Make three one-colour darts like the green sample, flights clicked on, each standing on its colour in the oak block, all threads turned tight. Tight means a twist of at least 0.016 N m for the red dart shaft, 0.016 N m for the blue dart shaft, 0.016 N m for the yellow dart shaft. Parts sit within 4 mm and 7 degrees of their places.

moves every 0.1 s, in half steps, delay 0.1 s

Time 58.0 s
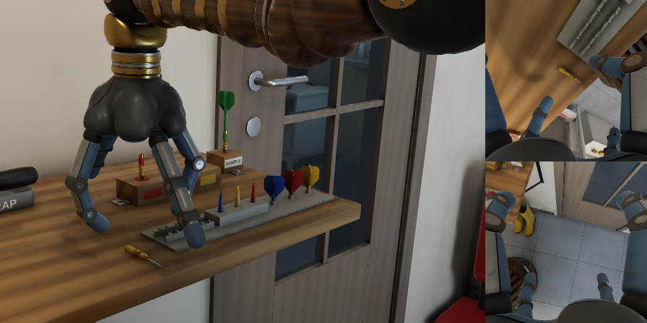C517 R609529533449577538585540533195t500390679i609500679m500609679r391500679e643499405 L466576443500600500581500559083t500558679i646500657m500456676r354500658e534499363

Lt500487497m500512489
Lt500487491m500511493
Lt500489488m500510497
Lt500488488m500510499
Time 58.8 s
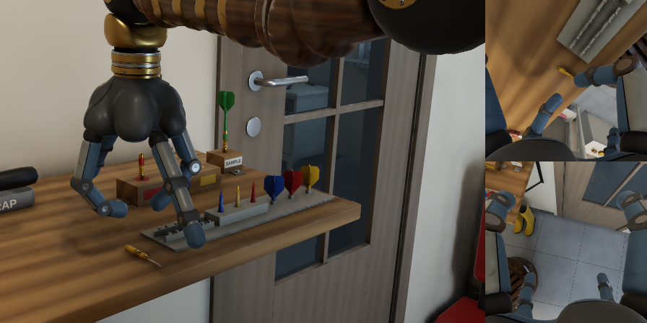C517 R609529533449577538585540533195t500390679i609500679m500609679r391500679e643499405 L466576443500600500581500559031t500529663i646500657m500478663r354500658e534499363

Lt500496500m500502500
Lt500495500
Lt500494500
Lt500499499m500502499
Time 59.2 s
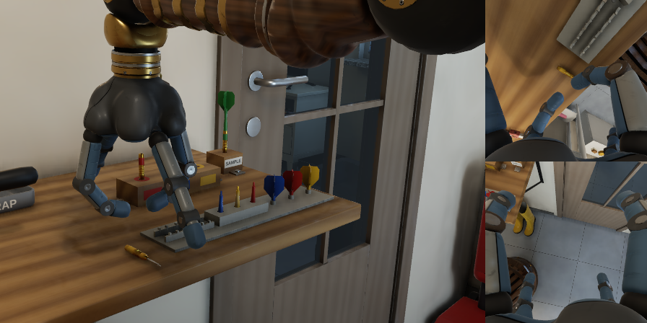C517 R609529533449577538585540533195t500390679i609500679m500609679r391500679e643499405 L466576443500600500581500559022t500522663i646500657m500481663r354500658e534499363

Lt500496496i496500503m500507495r504500503
Lt500498500i500500501m500499500r500501500
Lm500498501r499500499
hold
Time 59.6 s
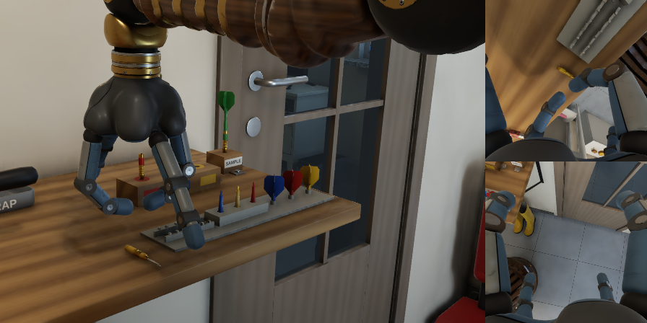C517 R609529533449577538585540533195t500390679i609500679m500609679r391500679e643499405 L466576443500600500581500559014t500519661i644500659m500485660r356500659e534499363

hold
L500508498
L500522498
L500536498502502500500
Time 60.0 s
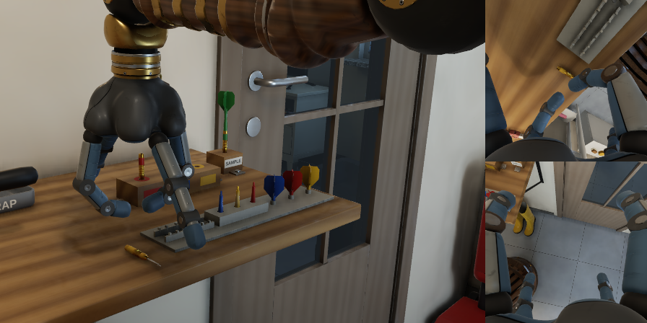C517 R609529533449577538585540533195t500390679i609500679m500609679r391500679e643499405 L466577443500600500581500559017t500519663i646500658m500482662r354500657e533499363

L500542498
L500540498500502500500
L500534498500502500500
L500526498
